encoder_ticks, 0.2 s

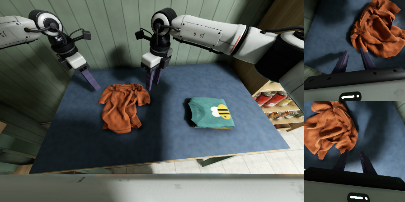R joints 88 12 -88 71 -88 84 10, 525 -3 80, -1 13 -99, 76 -64 -9, 44. L joints 97 49 -102 86 -79 79 -11, 524 268 79, 1 -13 -99, -73 -68 8, 45. Torso joints 321. Base. Head 0 54. Camera 143 0 480, 58 0 -81, 0 -100 0
3045,2181,1047,2857,1043,3009,2158,44,3150,2604,888,3022,1148,2942,1919,45,321,0,0,2048,2047,2667

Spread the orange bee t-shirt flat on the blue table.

3046,2158,1039,2836,1038,3016,2248,44,3151,2583,880,3018,1137,2944,2016,45,321,0,0,2048,2047,2667
